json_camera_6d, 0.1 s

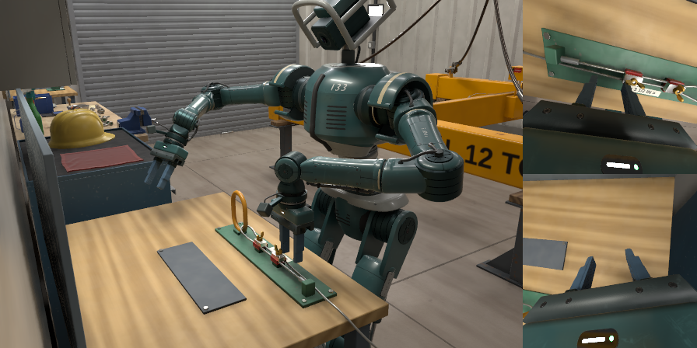R -313 25 1323, -40 90 -18, -73 -19 65, 54. L 70 183 1050, 2 95 31, -49 -26 83, 44. Base. Camera 558, -2 -95 -31
{"right": {"position": [-0.313, 0.025, 1.323], "rotation": [-0.551, -0.390, -0.738, -0.734, -0.195, 0.651], "gripper": 0.054}, "left": {"position": [0.070, 0.183, 1.050], "rotation": [-0.869, 0.168, -0.466, -0.495, -0.259, 0.829], "gripper": 0.044}, "base": [0.000, 0.000, 0.000]}

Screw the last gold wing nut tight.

{"right": {"position": [-0.313, 0.026, 1.323], "rotation": [-0.551, -0.389, -0.738, -0.734, -0.195, 0.651], "gripper": 0.054}, "left": {"position": [0.036, 0.186, 1.045], "rotation": [-0.868, 0.168, -0.467, -0.496, -0.256, 0.830], "gripper": 0.044}, "base": [0.000, 0.000, 0.000]}
